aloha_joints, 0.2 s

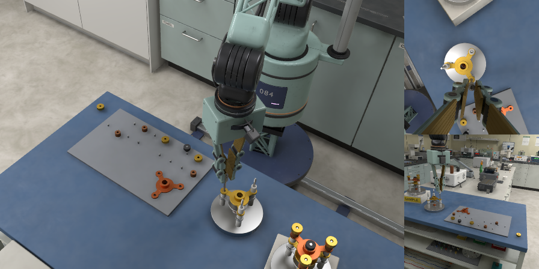R joints -1 32 91 0 57 -43, 828 11 1022, 0 0 -100, 69 -72 0, 13. Torso joints 27. Base. Camera 1555 172 1939, -65 -21 -73, -34 94 4
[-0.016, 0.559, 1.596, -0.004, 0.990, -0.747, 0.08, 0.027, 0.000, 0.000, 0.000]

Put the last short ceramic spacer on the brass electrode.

[-0.016, 0.560, 1.598, -0.004, 0.987, -0.747, 0.00, 0.027, 0.000, 0.000, 0.000]
